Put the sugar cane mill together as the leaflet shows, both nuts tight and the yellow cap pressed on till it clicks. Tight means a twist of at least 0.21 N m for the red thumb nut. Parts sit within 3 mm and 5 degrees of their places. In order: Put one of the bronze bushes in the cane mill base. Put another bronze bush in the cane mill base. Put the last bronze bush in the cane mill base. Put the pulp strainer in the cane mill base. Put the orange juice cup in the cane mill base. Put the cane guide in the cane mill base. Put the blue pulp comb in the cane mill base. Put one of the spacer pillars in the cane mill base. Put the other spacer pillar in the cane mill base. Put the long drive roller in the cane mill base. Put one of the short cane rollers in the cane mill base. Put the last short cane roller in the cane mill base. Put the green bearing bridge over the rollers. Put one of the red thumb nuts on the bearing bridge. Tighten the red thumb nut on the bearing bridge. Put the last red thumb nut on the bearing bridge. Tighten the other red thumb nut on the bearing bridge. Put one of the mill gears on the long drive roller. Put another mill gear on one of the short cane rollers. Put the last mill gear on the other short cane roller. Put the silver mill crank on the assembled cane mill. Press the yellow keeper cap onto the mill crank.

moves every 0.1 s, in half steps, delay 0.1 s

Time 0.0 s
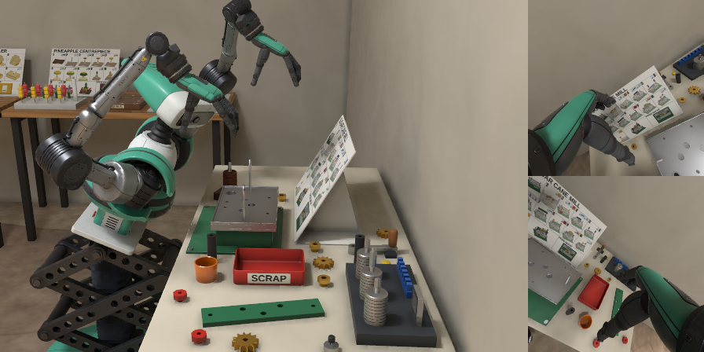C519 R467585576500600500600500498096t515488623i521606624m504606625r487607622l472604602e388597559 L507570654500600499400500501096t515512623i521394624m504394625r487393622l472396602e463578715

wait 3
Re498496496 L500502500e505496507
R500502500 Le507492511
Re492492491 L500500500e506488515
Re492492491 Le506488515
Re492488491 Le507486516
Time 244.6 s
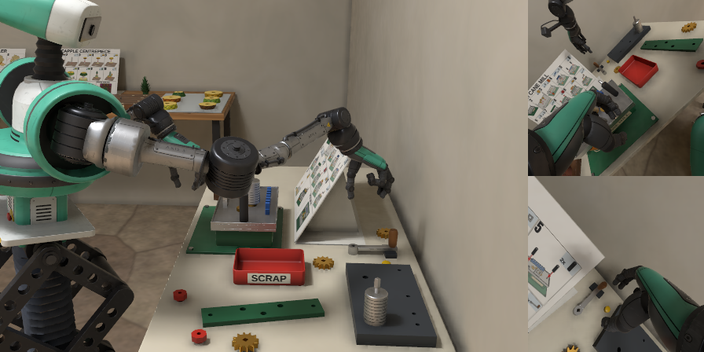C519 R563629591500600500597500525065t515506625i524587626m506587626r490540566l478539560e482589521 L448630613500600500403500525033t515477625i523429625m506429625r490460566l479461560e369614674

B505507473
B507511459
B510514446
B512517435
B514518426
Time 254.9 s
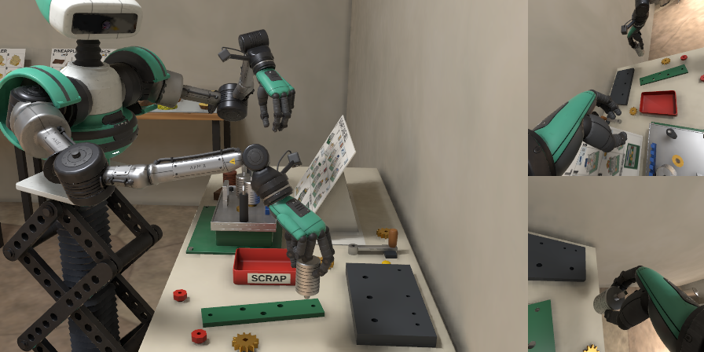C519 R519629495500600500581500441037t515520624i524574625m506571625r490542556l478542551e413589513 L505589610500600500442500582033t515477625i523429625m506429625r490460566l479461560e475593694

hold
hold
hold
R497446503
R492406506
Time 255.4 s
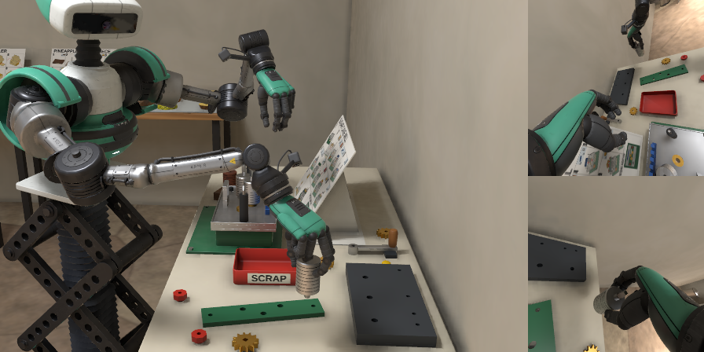C519 R519629495500600500581500441037t515520624i524574625m506571625r490542556l478542551e413589513 L505589610500600500442500582033t515477625i523429625m506429625r490460566l479461560e475593694

R479392516
R455422530t502529491i497483496r500501500
R432454545
R413476558
R401494567e426508460
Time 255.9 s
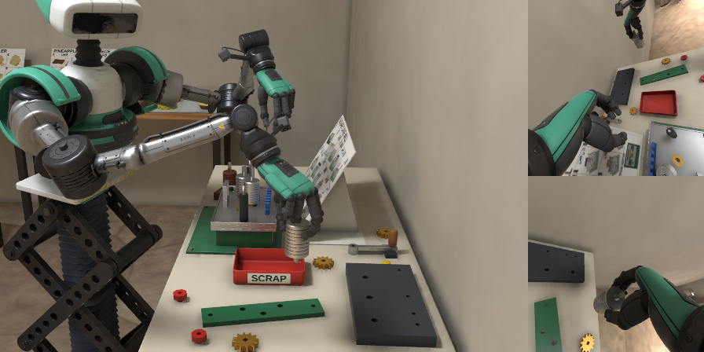C519 R512611500501600500581499441037t515520624i523574625m505571625r490543556l478542551e408585509 L505589610500600500442500582033t515477625i523429625m506429625r490460566l479461560e475593694

R400494568e425502465
R400494568e432498470
R400494568e437498476
R400496568500500503500e441496480
R402494569e446492484
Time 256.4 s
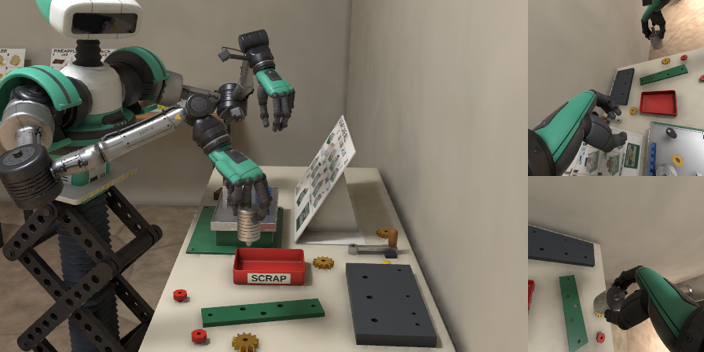C519 R488611517502600500581499441037t515520624i523574625m505571625r490543556l478542551e390587501 L505589610500600500442500582033t515477625i523429625m506429625r490460566l479461560e475593694

R408496572500498503500e458492489
R419496576500496503500e472496493
R440496583500494503500e497500497
R459496591502490501500
R481496598502486501500
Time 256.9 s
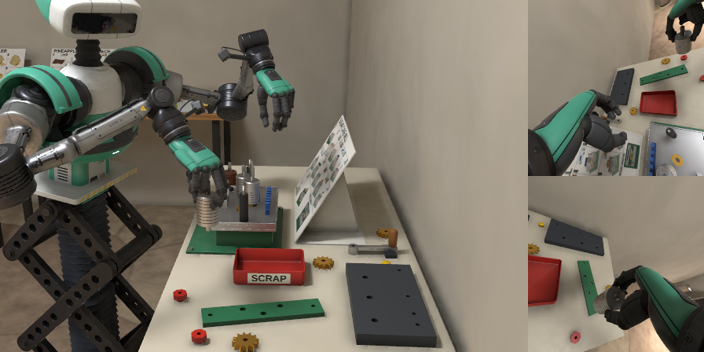C519 R468611535501600500582499443037t515520624i523574625m505571625r490543556l478542551e381585498 L504589610500600500442500582033t515477625i523429625m506429625r490460566l479461560e475593694

R498496607502482501500
R514496612500478503500
R523494614502478501500
R527494615502478501500
R526494617502478501500e592508558
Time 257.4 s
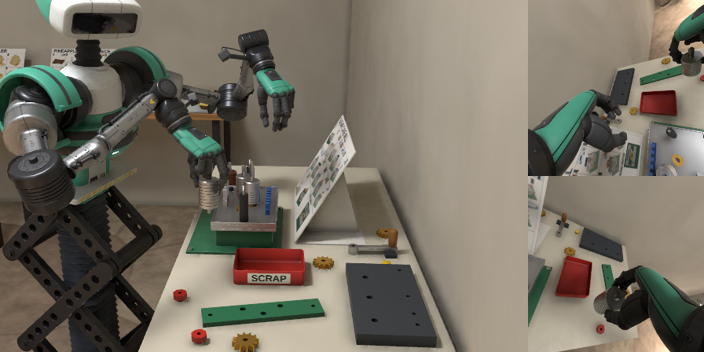C519 R468611561500600500590500457037t515520624i523574625m505571625r490543556l478542551e399591505 L505589610500600500442500582033t515477625i523429625m506429625r490460566l479461560e475593694

R526494617502476501500e585488557
R527492615501476498500e578474556
R526494614501478498500e574478561
R526494614501478498500e569488570
R527494615503478500500e563494578
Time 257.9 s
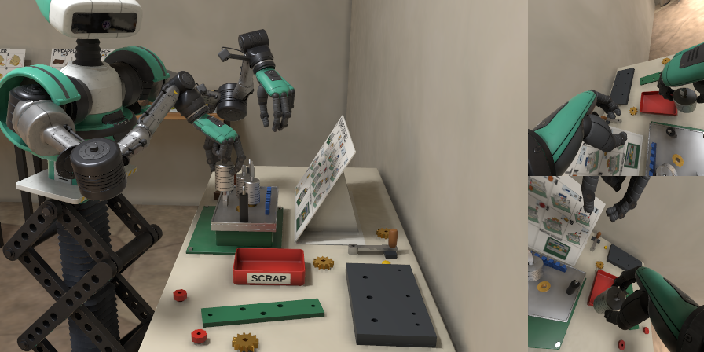C519 R475611590500600501597501475037t515520624i523574625m505571625r490543556l478542551e421588520 L505589610500600500442500582033t515477625i523429625m506429625r490460566l479461560e475593694

R526494614503478500500e556492580
R522502609501480498500e547480569
R521514595501482498500e537474556
R515544564501486498500e517494532
R507574532e501524511
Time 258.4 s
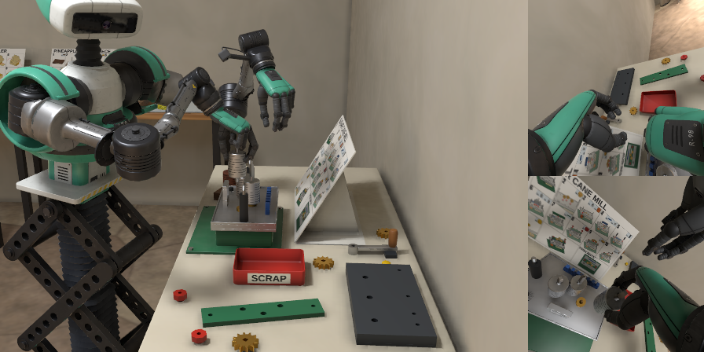C519 R482613617499600501600501493037t515520624i523574625m505571625r490543556l478542551e434585538 L505589610500600500442500582033t515477625i523429625m506429625r490460566l479461560e475593694

R501582508t501529491m501487496e491538498
R501568498e489532494
R500542497e491520492
R498520499e494510495
R497504500e497504497
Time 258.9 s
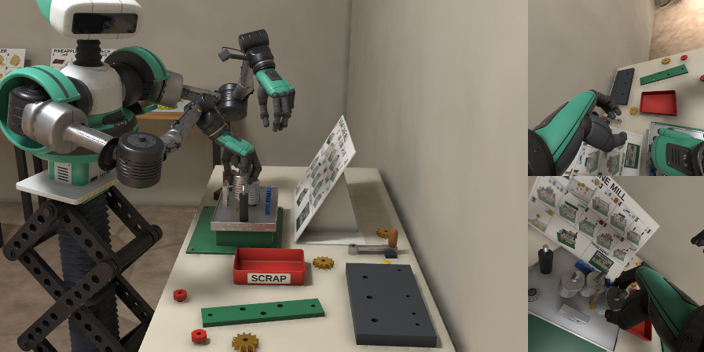C519 R483631621499600501600501496037t514520624i523574626m506572626r490543556l478542551e434591540 L505589610500600500442500582033t515477625i523429625m506429625r490460566l479461560e475593694

Re500502497
hold
hold
hold
hold
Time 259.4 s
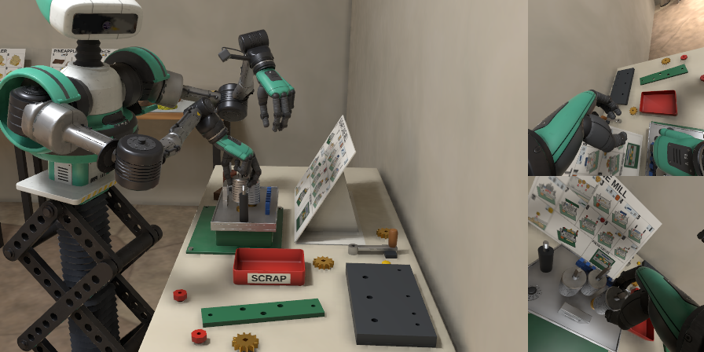C519 R483632621500600501600501496037t514520624i523574626m506572626r490543556l478542551e433592539 L505589610500600500442500582033t515477625i523429625m506429625r490460566l479461560e475593694

hold
R500496503501502498500
R502498507503504497500
R502502507503504497500
R501504506501504496500
R500502503t504529491m500486495
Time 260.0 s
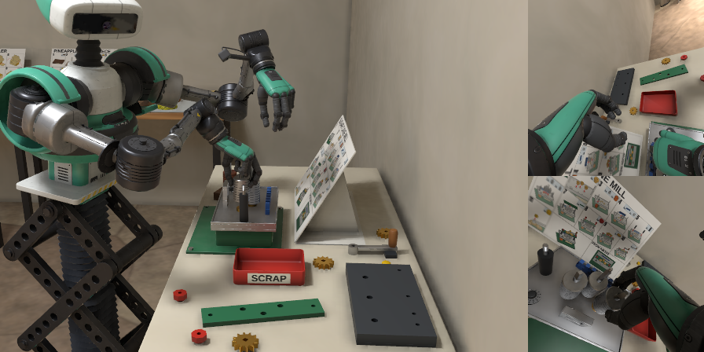C519 R483633622501600503600499494037t514520624i523574626m506572626r490543556l478542551e433593540 L505589610500600500442500582033t515477625i523429625m506429625r490460566l479461560e475593694

R499500502
hold
R497496500
hold
R496494499
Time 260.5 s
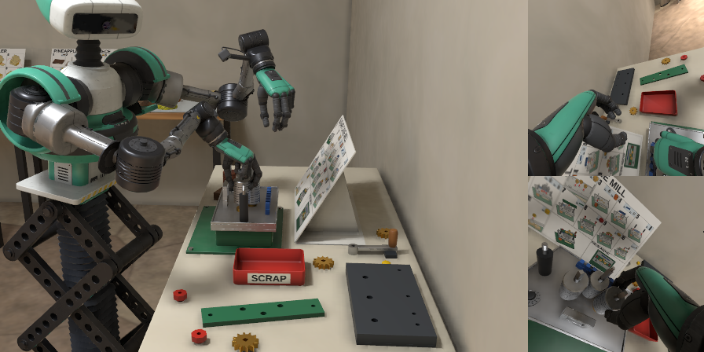C519 R484634623502600503600498493037t515520624i523574626m506572625r490543556l478542551e433593541 L505589610500600500442500582033t515477625i523429625m506429625r490460566l479461560e475593694

R497494497
R500496497
R501502498
R500508500
R499510502
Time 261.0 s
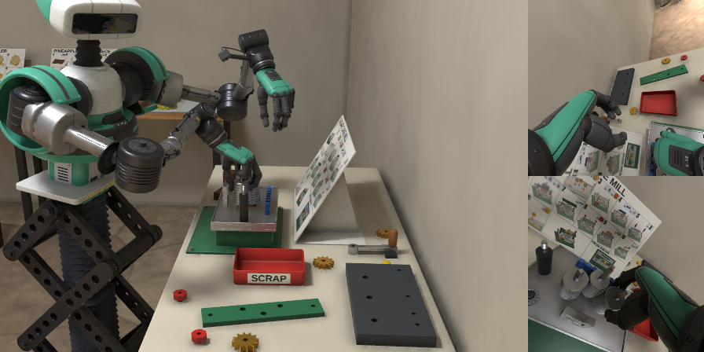C519 R484635623502600503600498493037t515520624i523574626m506572625r490543556l478542551e433594540 L505589610500600500442500582033t515477625i523429625m506429625r490460566l479461560e475593694

R499510502
R497504500
hold
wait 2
R500498500t501515497i499491498m500493498
Rt499500500i500499500m500499500
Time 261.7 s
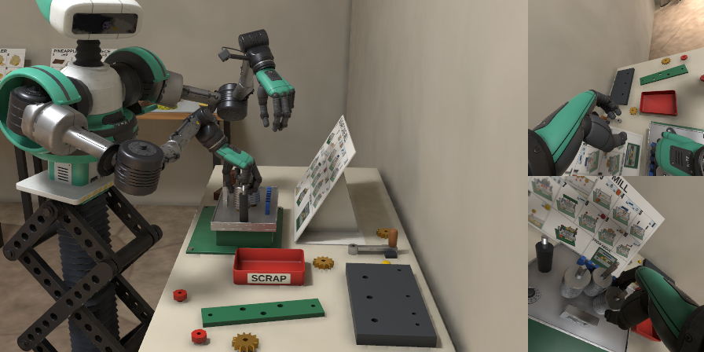C519 R483638623502600503600498493037t515520624i523574626m506572625r490543556l478542551e433595541 L505589610500600500442500582033t515477625i523429625m506429625r490460566l479461560e475593694

Rt500499500i500501500m500501500
R497498500t500499500i500502500m500502500
Rt500499500i500502500m500502500
Rt500498500i500503500m500503500
Rt500492500i500508500m500508500r500498503l501498502
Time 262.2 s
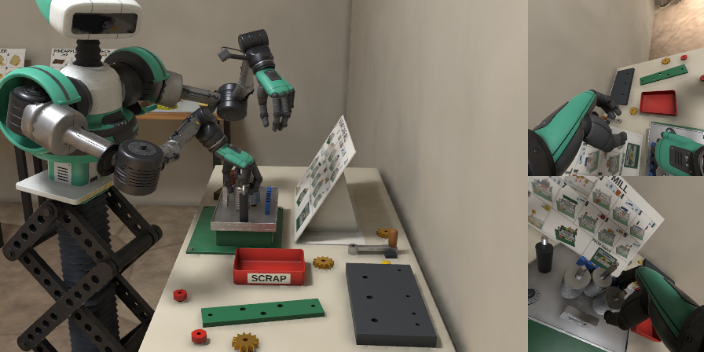C519 R483638623503600503600498493042t515518625i524576626m506574626r490543556l478542551e433595541 L504589610500600500442500582033t515477625i523429625m506429625r490460566l479461560e475593694

Rt500494500i500506500r500497504l500499503
Ri500503500r500498506l501498505
Ri500499500m500501500l500499503
Rt500501500r500500503
Rr500500502l500500502
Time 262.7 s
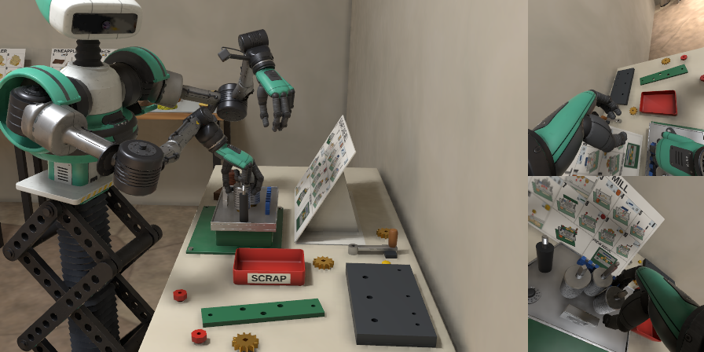C519 R483638623502600503600498493055t515511625i524582626m506582626r490540562l478540556e433595541 L504589610500600500442500582033t515477625i523429625m506429625r490460566l479461560e475593694

Rr500500502
Rr500500502
R500490500r500500502l500500502
R500476500
R500454500e507476501
R499438502l501499501e510468500
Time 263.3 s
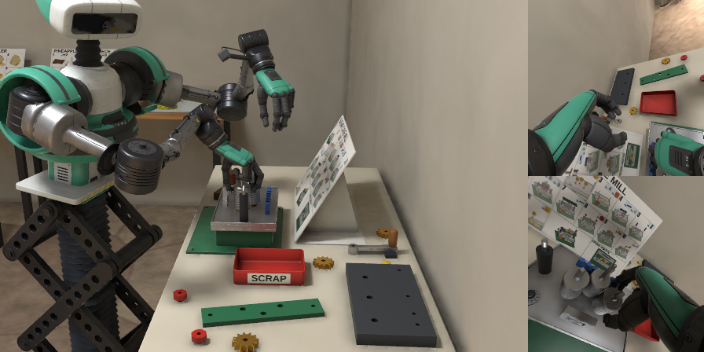C519 R483635623502600503600498493054t515512625i524581626m506582626r490540565l478540559e433595541 L504589610500600500442500582033t515477625i523429625m506429625r490460566l479461560e475593694

R499426502e512464502
R497426500
R500438500
R500466500
hold
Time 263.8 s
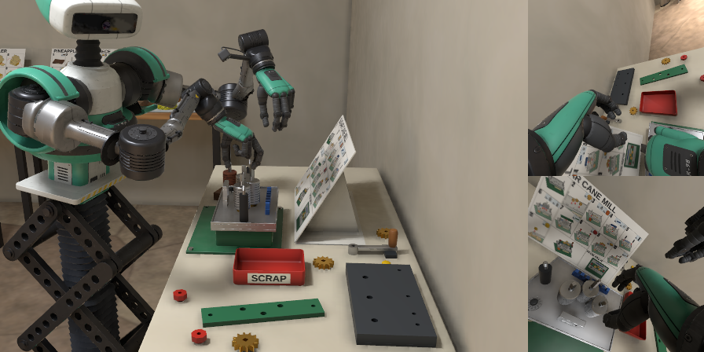C519 R483619623503600503600498493054t515512625i524581626m506582626r490540566l479539560e435587541 L504589610500600500442500582033t515477625i523429625m506429625r490460566l479461560e475593694

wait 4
R502502501
hold
hold
hold
R506516458500516500500t500494500i500505500m500505500
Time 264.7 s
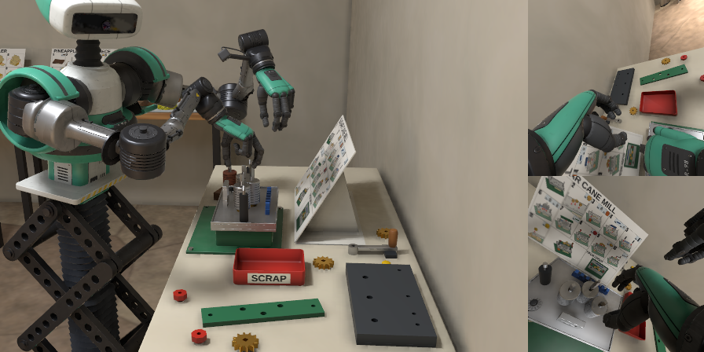C519 R484619623502600503600498493054t515512625i524581626m506582626r490540566l479539560e435587541 L504589610500600500442500582033t515477625i523429625m506429625r490460566l479461560e475593694

R513532415500532500500t500489500i500511500m500511500
R516544389500542503500t500489500i500511500m500511500e464518440
R514542388500542503500m500507499e465514445
R516542389499542502500e464514450
R516542392499542502500e463516454
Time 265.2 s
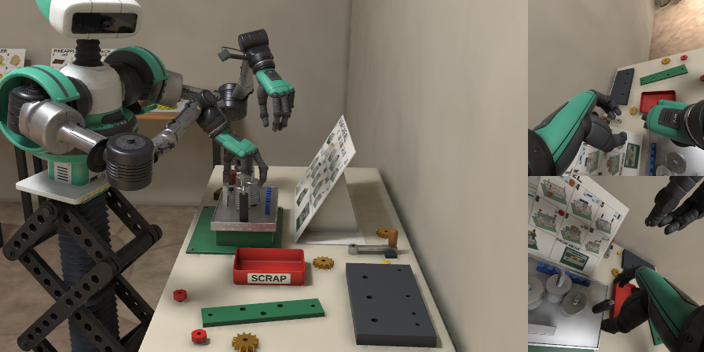C519 R486626604502600503595499469076t514502625i524592626m506593626r490540566l479539560e429590532 L504589610500600500442500582033t515477625i523429625m506429625r490460566l479461560e475593694

R516540392499542502500e465514458
R516542392499542502500e465512464
R516544392499542502500e467514468
R516540392500542500500e469510472
R516542392500542500500
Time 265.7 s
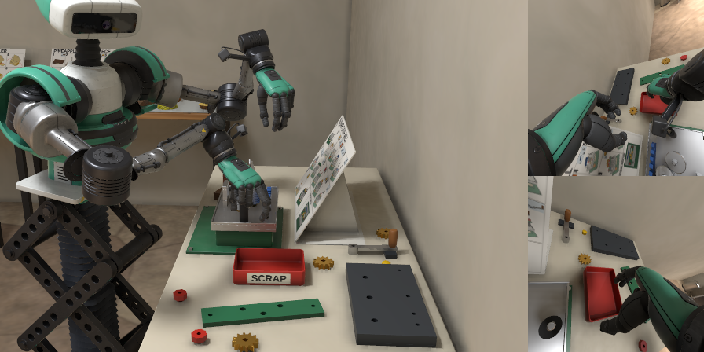C519 R490637577501600502578500437077t514501625i524593626m506593625r490540566l479539560e420594522 L504589610500600500442500582033t515477625i523429625m506429625r490460566l479461560e475593695

R516540392499542502500
R516542392499540502500
R516542392497542500500
R516542392497542500500e486504491
R516540392499542502500e494502495
